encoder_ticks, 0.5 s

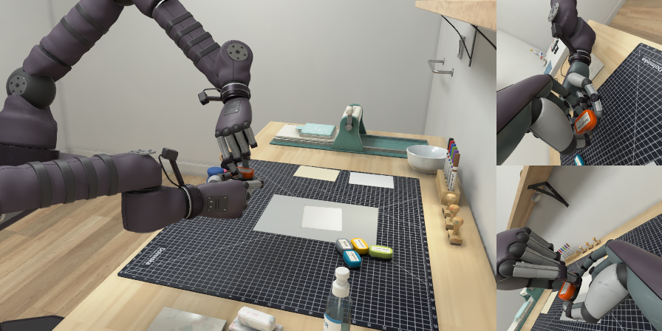R joints 40 78 67 103 -12 -9 5, 659 105 169, -1 99 -13, 100 1 1, 27, tips 15 12 140, 15 70 140, 7 37 65, -9 37 57, -23 36 52. L joints 6 32 1 99 -146 -39 50, 658 111 184, 33 -3 -94, 0 100 -3, 14, tips 14 -21 139, 16 -62 140, 6 -38 65, -9 -37 57, -23 -35 52. Torso joints 490. Camera 930 -747 527, -27 90 -35, 96 29 1
2503,2936,2816,3224,1917,1949,2101,27,15,12,140,15,70,140,7,37,65,-9,37,57,-23,36,52,2115,2415,2055,3178,387,1603,2619,14,14,-21,139,16,-62,140,6,-38,65,-9,-37,57,-23,-35,52,490

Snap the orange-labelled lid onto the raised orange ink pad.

2503,2935,2816,3223,1917,1951,2102,39,15,3,140,14,79,140,7,36,71,-9,35,62,-23,34,56,2117,2417,2055,3180,387,1604,2617,0,17,-35,137,17,-49,136,7,-38,65,-9,-37,57,-23,-35,52,490
